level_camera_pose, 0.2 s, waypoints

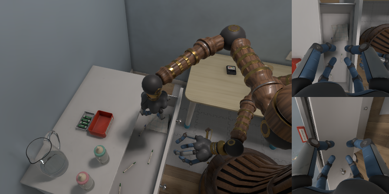R 161 1087 462, -79 57 23, 19 58 -79, 60, tips 0 -40 179, 40 0 179, 0 40 179, -40 0 179. L 30 911 607, 7 97 24, 87 -17 46, 46, tips 0 33 179, 33 0 179, 0 -33 179, -32 0 179. Camera 1209, -2 80 60, 100 2 0
R540772366421557523519558421060t500500500i500500500m500500500r500500500 L507728402507597524587483546046t500500500i500500500m500500500r500500500

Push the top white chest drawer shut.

R538771366421557523519558421061r500500501 Li499500500
